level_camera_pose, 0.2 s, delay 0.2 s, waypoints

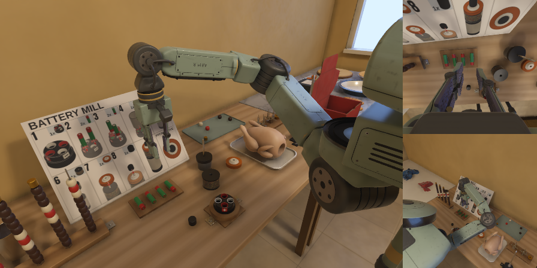R -137 349 534, 0 100 0, 82 0 58, 28. Base. Camera 510, -3 50 86, 100 5 0
R466587384500600500582500558028 B500500500

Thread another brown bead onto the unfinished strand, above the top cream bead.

R478590406499600500581500559028
